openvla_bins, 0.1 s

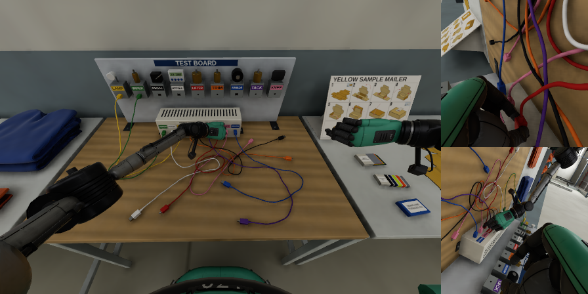R 361 -56 499, -29 -38 88, -94 30 -18, 12, tips 15 28 124, 15 66 125, 7 44 74, -10 40 66, -22 39 60. L -14 -68 768, 1 -17 99, -99 -13 -2, 2, tips 19 -34 124, 16 -58 125, 7 -45 63, -10 -44 55, -22 -42 51. Base. Head 0 43. Camera 566, 0 -69 -73

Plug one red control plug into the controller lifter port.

128 128 128 128 128 128 30 128 128 128 128 128 128 128 128 128 128 128 128 128 128 128 128 126 127 128 128 128 0 128 128 128 128 128 128 128 128 128 128 128 128 128 128 128 128 128 128 128 128
